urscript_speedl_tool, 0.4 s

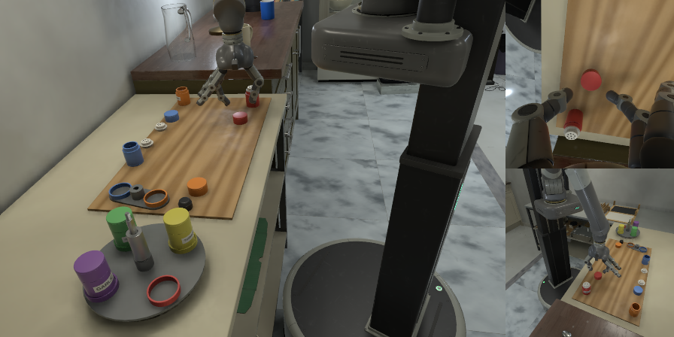R -78 446 1059, 0 100 0, -100 0 0, 60, tips 0 -42 176, 30 121 160, 0 40 178, -30 125 157. Base. Camera 533, -4 56 83, 100 8 0

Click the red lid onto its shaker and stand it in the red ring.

speedl(in_tool([0.021, 0.006, 0.026, 0.00, 0.00, 0.00]), a=5)
rq_move(155)
set_thumb([0.000, 0.000, 0.000])
set_index([0.000, -0.003, 0.003])
set_middle([0.000, 0.000, 0.000])
set_ring([0.000, 0.000, 0.000])
set_base([0.000, 0.000, 0.000])
